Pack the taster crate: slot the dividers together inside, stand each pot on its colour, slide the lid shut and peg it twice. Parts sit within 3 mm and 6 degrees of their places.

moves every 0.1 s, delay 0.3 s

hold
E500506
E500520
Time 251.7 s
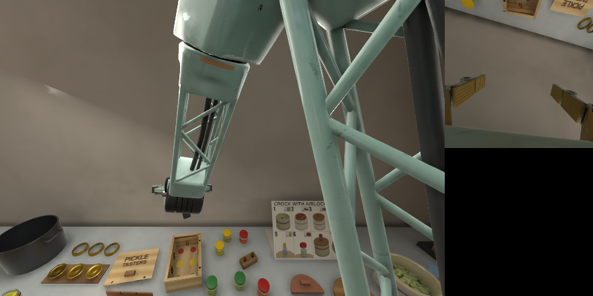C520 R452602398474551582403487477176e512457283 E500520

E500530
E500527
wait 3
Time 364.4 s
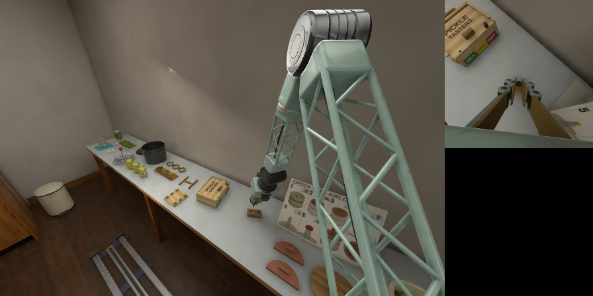C526 R546674419494591540600505504014e551485349 E500527

R472497509498503501500
R466498511498504500500
R457498514498506499500
R459497515499506498500
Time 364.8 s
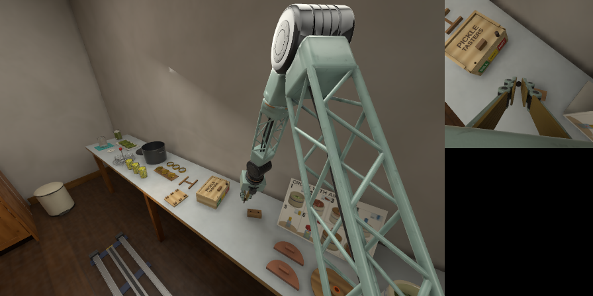C526 R532671424493593536600508498014e541484347 E500527

R468498511501504498500
R476499508502503498500
R479499509503503498500
R478499509502504498500
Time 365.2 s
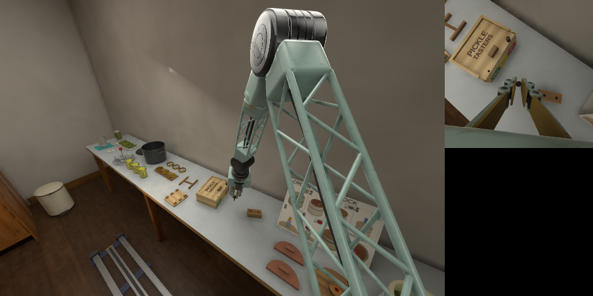C526 R517671429498594533599506490014e529486348 E500527

R472499511503505498500
R466499512504506497500
R465498513505505496500
R469498511505504497500
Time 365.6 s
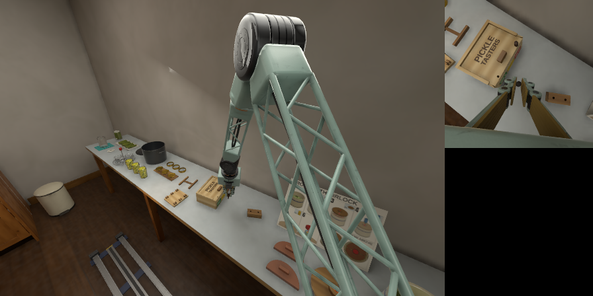C526 R507671433502594535599503485014e520488348 E500527

R477499509504502499500
R485499506
R492499503501499501500
hold
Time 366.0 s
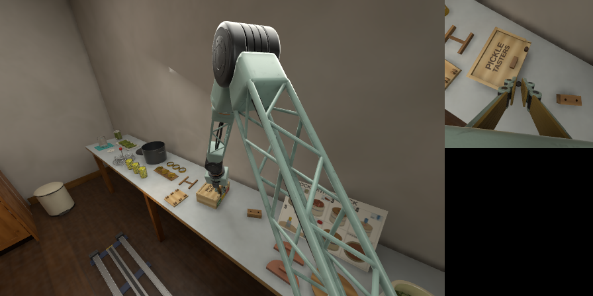C526 R494670437509591539598499478014e508492348 E500527

hold
hold
hold
hold
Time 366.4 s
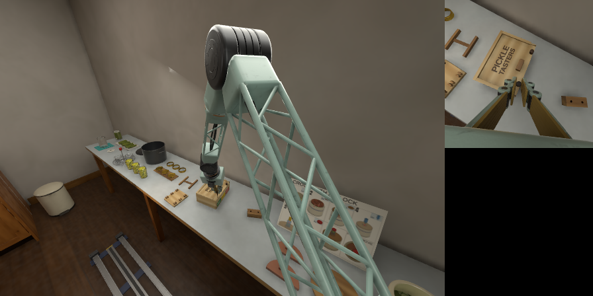C526 R490670439509591541598500478014e505493348 E500527

hold
R500504500500501500500
R501508500
R500512501
R500514500
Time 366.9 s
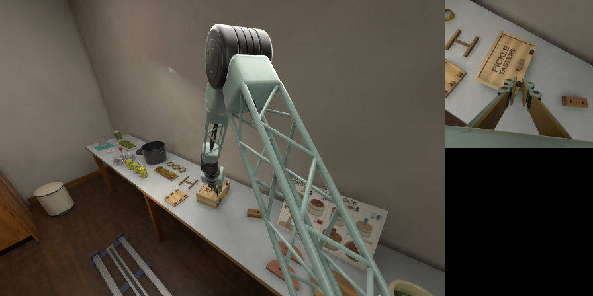C526 R490670439509591541598500478014e505492348 E500527

R500515500
R500514500
R500510500
R500508500
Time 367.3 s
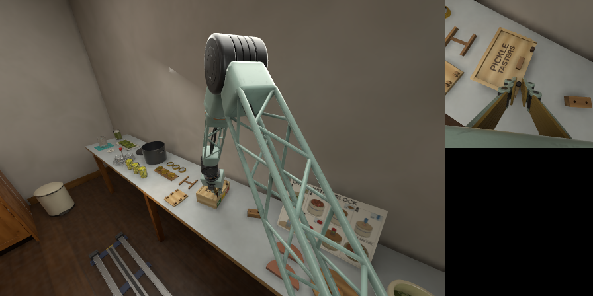C526 R490676439509591541597500477014e504495350 E500527

R500505500
hold
hold
R500501500500500500512
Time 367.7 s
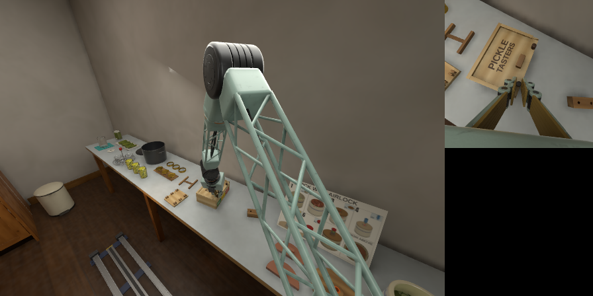C526 R490680439509591541597500477014e503498353 E500527

hold
hold
hold
R500499500
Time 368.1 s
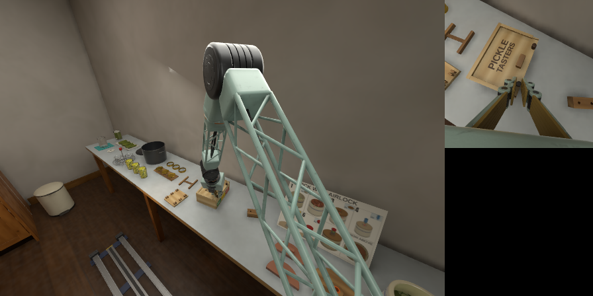C526 R490680439509591541597500478016e503499353 E500527

R500495500
R500488500
R501477499
R501469497
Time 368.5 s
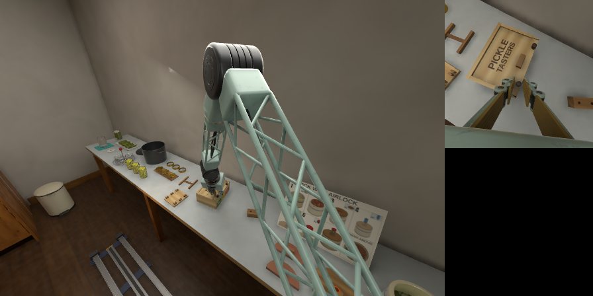C526 R490680439509591541597500478026e503499353 E500527

R503460492
R504457487499500499540
R505458482499500499540
R505464481499500500540
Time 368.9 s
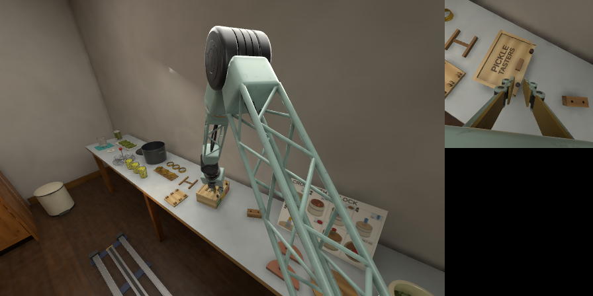C526 R490669438509590542597500478026e505493348 E500527

R505472482500500500540
R505479484499501500540
R503487489499501499527
R503492493
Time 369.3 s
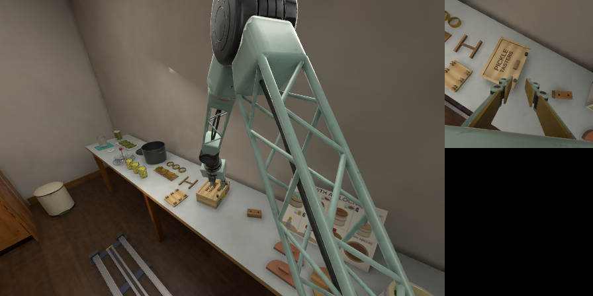C526 R492653431509590542598500478046e509480335 E500527

hold
hold
R500501500
hold
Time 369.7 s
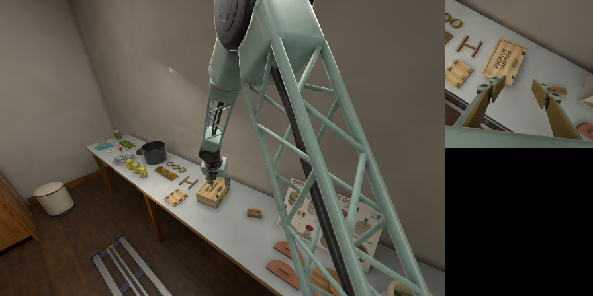C526 R493647427510591541597500477080e512475329 E500527

hold
hold
hold
hold
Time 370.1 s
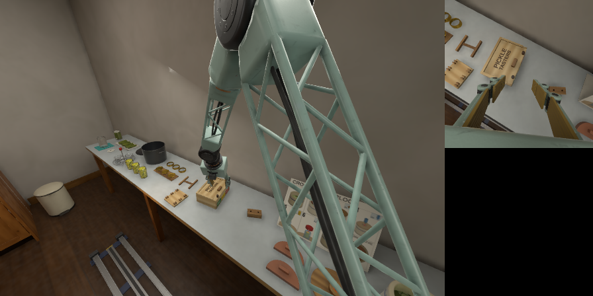C526 R493647427510591541597499477080e512475329 E500527

hold
hold
hold
hold
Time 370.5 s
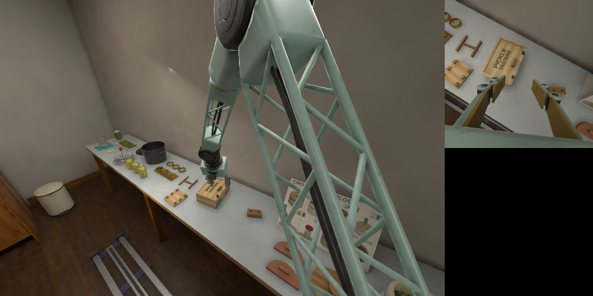C526 R493647427510591541597499477080e512475329 E500527

hold
hold
hold
hold
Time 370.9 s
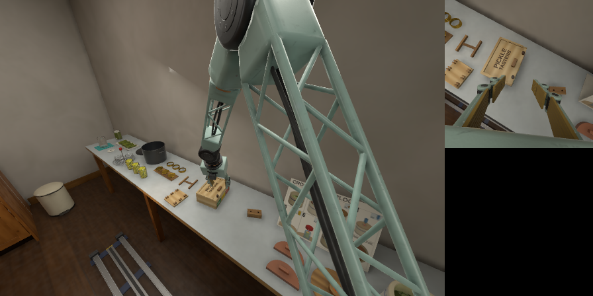C526 R493647427510591541597499477080e512475329 E500527

done
